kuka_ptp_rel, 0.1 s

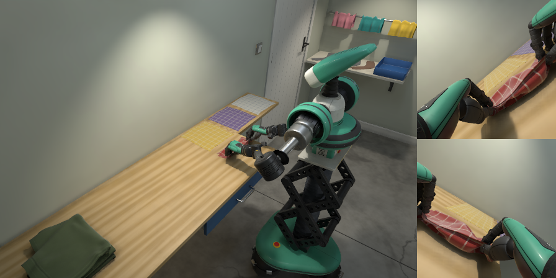R joints 24 24 -69 120 -32 -73 78, 414 49 900, 47 19 -86, 87 2 49, 0, tips 16 41 125, 22 50 126, 8 50 125, -13 47 122, -28 49 109. L joints 9 81 -49 134 -28 -44 98, 418 230 898, 48 -7 -87, -86 14 -49, 0, tips 15 -38 125, 22 -51 126, 6 -49 126, -12 -47 122, -28 -49 109. Torso joints 304. Base. Camera -337 1403 1924, 51 -65 -56, -78 -62 1

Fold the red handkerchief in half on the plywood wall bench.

R: PTP_REL {A1 -0.61, A2 0.42, A3 -0.52, A4 0.07, A5 -1.29, A6 0.36, A7 0.71}
L: PTP_REL {A1 -0.78, A2 -0.15, A3 -0.32, A4 -0.16, A5 -2.06, A6 -0.38, A7 1.12}
